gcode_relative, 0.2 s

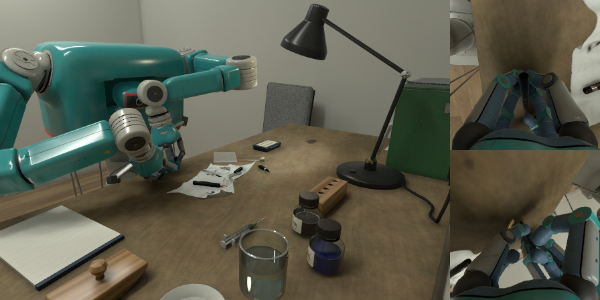R 324 -89 19, -43 53 -73, -46 57 68, 5, tips 0 0 123, 19 0 91, 0 19 91, -19 0 91. L 311 -15 19, 12 17 -98, 63 75 21, 1, tips 0 7 124, 6 0 124, 0 -7 125, -7 0 124. Camera 930 -500 315, -63 72 -31, 75 66 -1

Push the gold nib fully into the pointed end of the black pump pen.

T1 G91 G1 X-0.5 Y0.3 Z0.2 A1.0 B0.6 C-8.2 S5.6
T2 G91 G1 X0.0 Y0.0 Z0.0 A0.0 B0.0 C0.0 S0.0
